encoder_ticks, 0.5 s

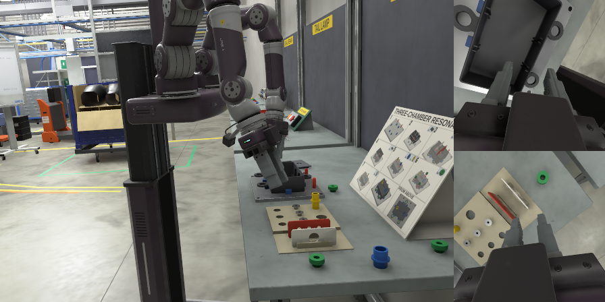R joints 46 32 31 107 -42 -17 16, 371 -452 165, 39 -13 -91, -33 -94 -1, 26. L joints -17 26 54 97 90 22 -133, 310 25 115, -8 -37 -92, -86 -45 26, 50. Torso joints 883. Base. Camera 443 -1249 410, -22 95 -21, 98 21 -7
2576,2416,2398,3269,1565,1859,2233,26,1859,2345,2667,3156,3070,2303,538,50,883,0,0,2048

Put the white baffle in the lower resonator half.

2565,2646,2262,3164,1257,1825,2325,26,1919,2536,2325,3305,2728,2296,1017,50,883,0,0,2048
